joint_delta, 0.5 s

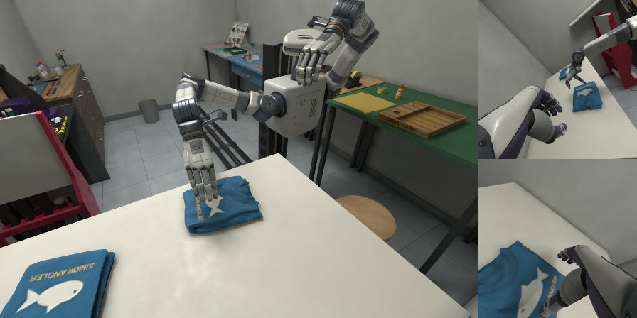R joints 44 125 -46 92 -59 51 170, 364 -663 910, 9 -2 -100, 97 -24 9, 96, tips 15 -12 123, 21 105 124, 4 106 125, -13 106 122, -28 104 102. L joints 148 -14 -100 53 -19 55 165, 370 -306 1143, 5 -25 -97, -13 96 -25, 22, tips 15 -28 124, 21 -66 125, 4 -65 125, -13 -67 121, -28 -68 109. Torso joints 430. Base. Camera 853 -847 1362, -70 42 -58, 54 84 -5

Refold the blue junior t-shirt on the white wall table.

R463518521518520473515500t501501500i500501500m500500500r500500500l500500500 L500501500502500499500501t500501500i500499500m500500500r500500500l500501500 B500500500
